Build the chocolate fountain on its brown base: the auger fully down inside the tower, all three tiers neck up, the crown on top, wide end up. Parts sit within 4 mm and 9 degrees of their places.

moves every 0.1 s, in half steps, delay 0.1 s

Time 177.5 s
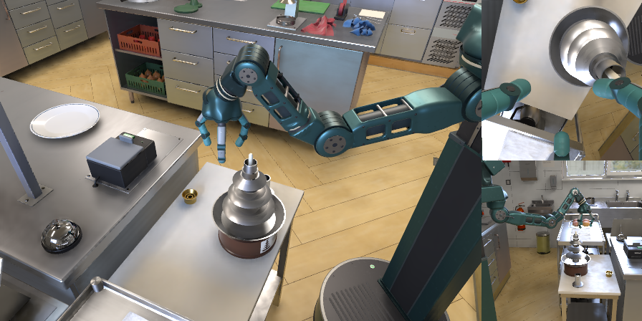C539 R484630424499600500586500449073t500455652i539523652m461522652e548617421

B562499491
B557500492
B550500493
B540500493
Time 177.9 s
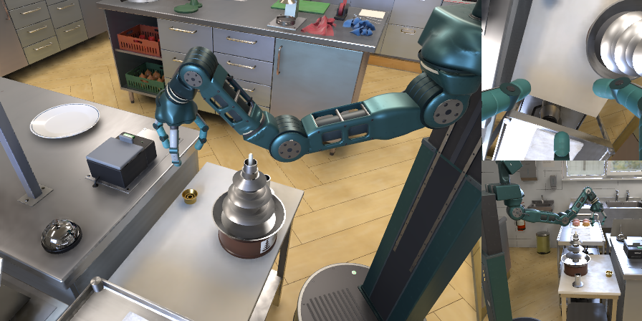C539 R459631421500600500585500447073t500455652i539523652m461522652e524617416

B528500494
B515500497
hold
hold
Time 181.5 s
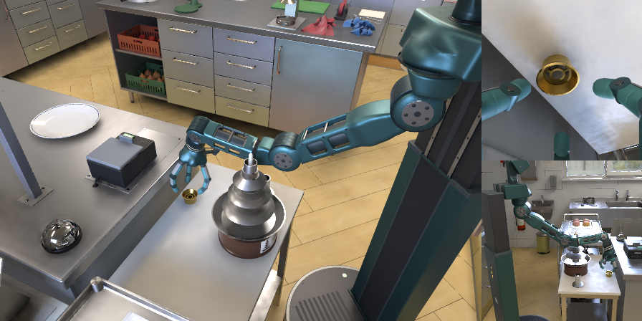C539 R458703466481595475516478404072t500456652i539522652m462522652e534646442

R500522500
R502532500t500504500i496498500m504498500
R502538500t500504500i496498500m504498500
R500536498t500504500i496498500m504498500
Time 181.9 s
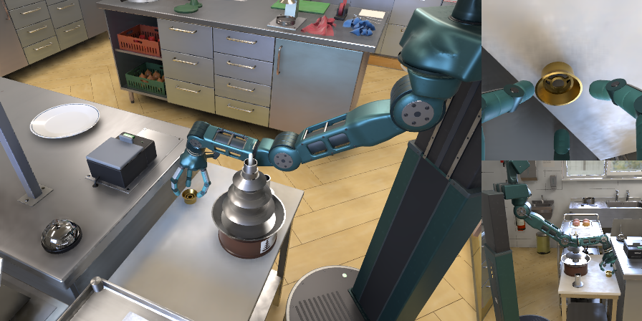C539 R458709466481595475516478404063t500460652i535520652m466520652e534646442

R500528498t500504500i496498500m504498500
R500522500t500504500i496498500m504498500
R500518500t500504500i496498500m504498500
Rt500504500i496498500m504498500
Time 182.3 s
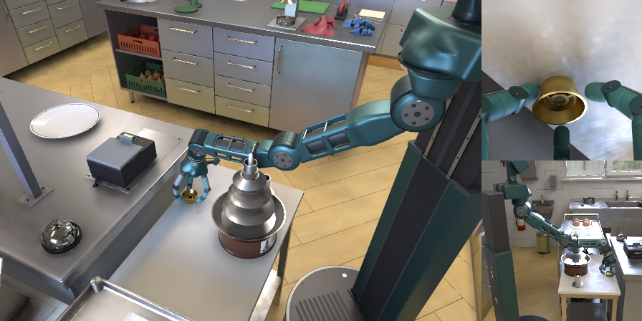C539 R458714466481595475516478404053t500465652i530517652m470517652e533645442

R500502500t500504500i496498500m504498500
Rt500504500i496498500m504498500
Rt500504500i497498500m504498500
Rt500499500i499500500m501500500
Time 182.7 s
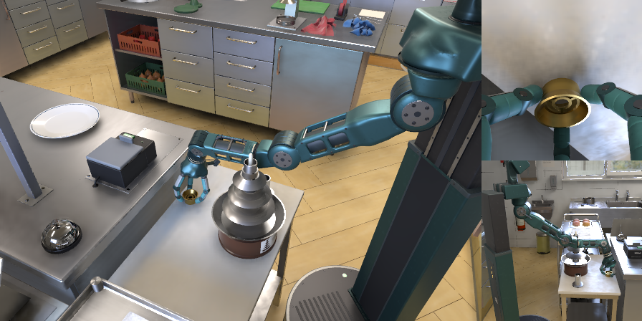C539 R458714466481595475516478404045t500469652i527516652m473515653e533645442

Rt500503499i495497498m505497498
Rt500507498i489494496m510494496
Rt500511497i486492495m513492495
Rm510494496
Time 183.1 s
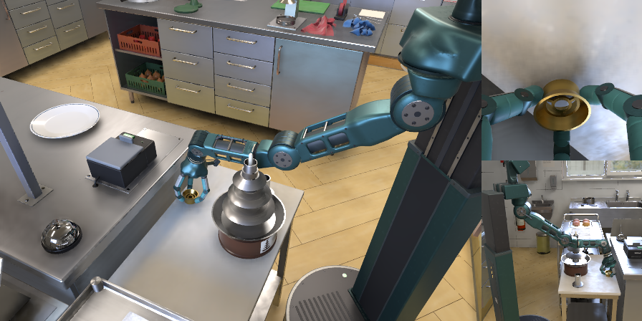C539 R458714466481595475516478404040t500470652i525515651m478513651e534645442

Rt500511496i487492495
Ri487492495
R498496500i487492495
R500486500t500510497i487491495e500484500
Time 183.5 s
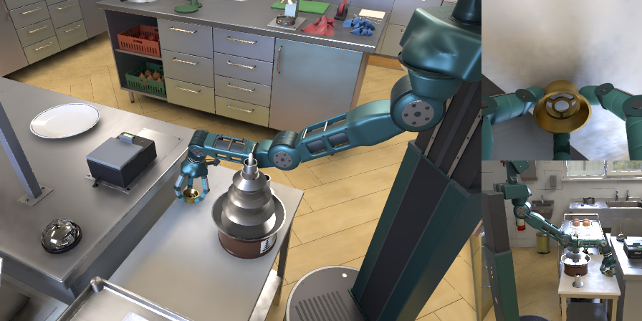C539 R458714466481595475516478404038t500471652i525514651m479512650e533645442

R500474500i488491495m506496498e500470500
R500464500i488491495e500460500
R500454500i488491495e500460500
R500446500i488491495e502462498
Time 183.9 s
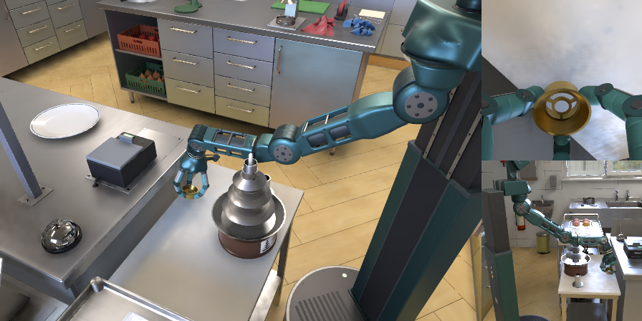C539 R458705466481595475516478404038t500471652i525514651m479512651e533638442

R500452500i488490495e502462500
R502460500i488490495e500460500
R500460500i489490495e500458500
R500458500i489489495e500458500
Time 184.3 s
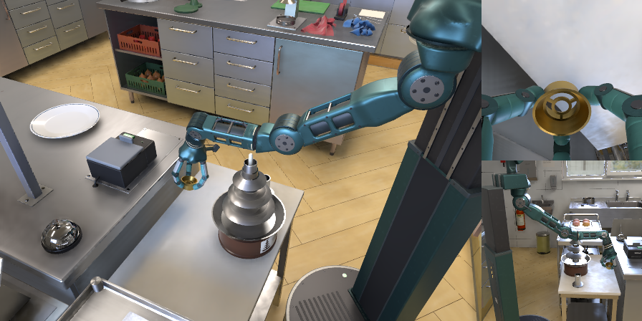C539 R458696466481595475516478404038t500471652i525514652m479512651e534629442

R500456498i489489495m505496498e500460500
R500460500i489489495e500460500
R500462500t500511496i489489495e500460500
R500460500i489489495e500460500
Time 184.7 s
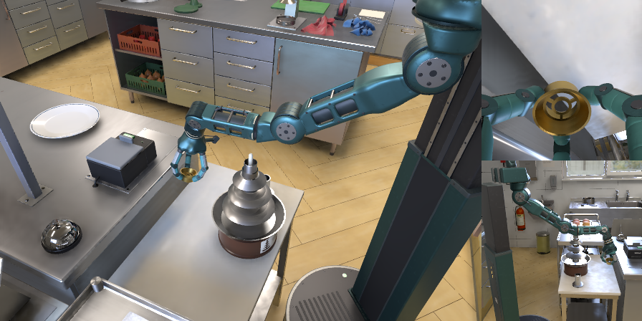C539 R458686466481595475516478404038t500471652i525514652m479512651e534621442

R500460500i489488494m505497498e500460500
R500460500i489488494e500460500
R500462500i489488495m504497499e500460500
R500460500i489488495e500460500
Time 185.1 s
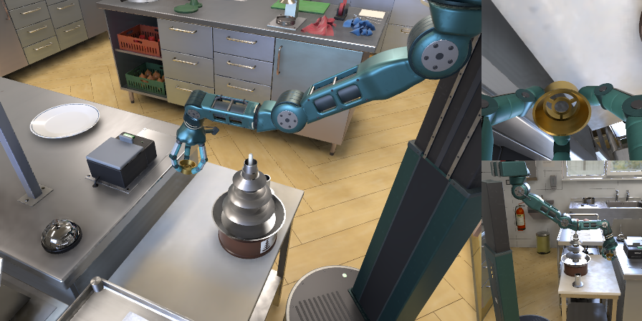C539 R458679466481595475516478404038t500471652i525514651m479512651e534612442

R500460500i489488495e500460500
R500460500i489488494e500460500
R502460500i489487494m504497498e500460500
R502458500i489487494m504497498e500458500
